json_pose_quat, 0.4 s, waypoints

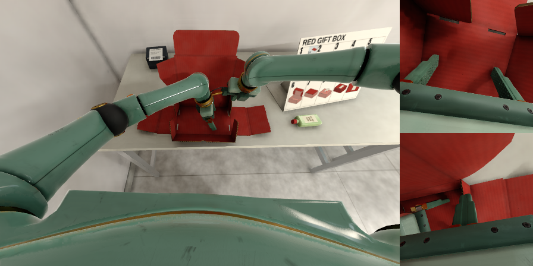R 559 -130 97, 36 12 -93, 2 -99 -12, 0. L 502 -48 17, 0 -35 -94, -100 0 0, 99. Base. Camera 136 3 536, 48 2 -88, 4 -100 0
{"right": {"position": [0.559, -0.130, 0.097], "rotation": [0.062, -0.981, 0.003, -0.181], "gripper": 0.000}, "left": {"position": [0.502, -0.048, 0.017], "rotation": [0.125, 0.697, -0.694, 0.127], "gripper": 0.099}, "base": [0.000, 0.000, 0.000]}

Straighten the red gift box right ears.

{"right": {"position": [0.551, -0.132, 0.083], "rotation": [0.059, -0.983, 0.003, -0.174]}, "left": {"position": [0.503, -0.047, 0.008], "rotation": [0.120, 0.698, -0.694, 0.126], "gripper": 0.100}}
